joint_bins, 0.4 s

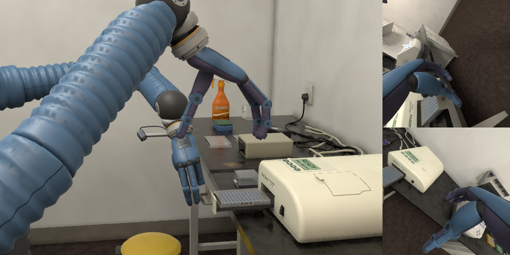R joints 85 64 -42 115 -108 98 -139, 669 -405 281, 0 0 -100, 100 0 0, 116, tips 15 -27 139, 23 111 142, 6 111 142, -11 111 137. L joints 105 29 -97 110 85 -46 -7, 662 -101 42, 21 0 -98, -4 100 -1, 52, tips 15 -4 143, 24 -70 142, 6 -71 142, -9 -31 70. Torso joints 226. Camera 507 -1164 473, 14 96 -23, 99 -15 0

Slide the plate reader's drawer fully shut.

128 128 128 128 128 128 128 255 128 128 128 128 128 128 128 128 128 128 128 128 122 123 133 100 146 126 96 53 128 119 129 128 133 127 128 132 127 128 128 126 128
